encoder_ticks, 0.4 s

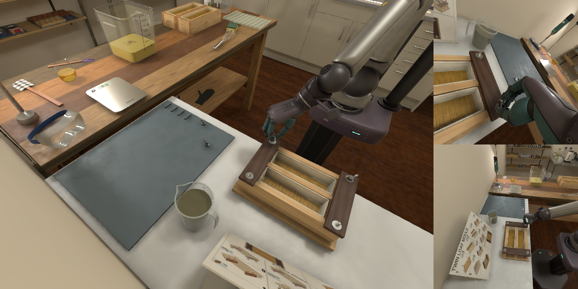R joints -7 5 -23 127 -48 23 74, 431 -147 125, 0 0 -100, 67 -74 0, 7, tips 15 35 124, 23 57 126, 7 57 126, -10 43 55, -22 42 51. Torso joints 661. Base. Camera 946 -46 625, -55 -35 -76, -59 81 5
1965,2110,1789,3490,1504,2312,2887,7,15,35,124,23,57,126,7,57,126,-10,43,55,-22,42,51,661,0,0,2048

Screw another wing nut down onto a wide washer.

1964,2115,1786,3494,1494,2306,2898,0,15,49,120,22,50,123,6,49,122,-10,42,56,-22,42,51,661,0,0,2048
